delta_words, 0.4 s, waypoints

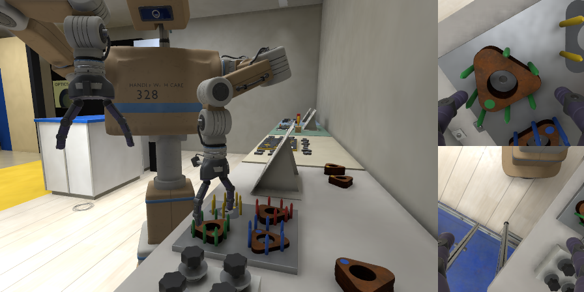R -281 86 562, 0 100 0, 98 0 21, 126, tips 0 -74 146, 0 74 147. L -11 280 610, 0 100 0, 67 0 74, 101, tips 0 59 146, 0 -59 147. Base. Camera 352, 0 17 99, 100 0 0

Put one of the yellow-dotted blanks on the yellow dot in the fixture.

R right 0 tipaway 0i500500500 L right 85 up 23 away 3 ccw 3t500500500i500500500 B500500500
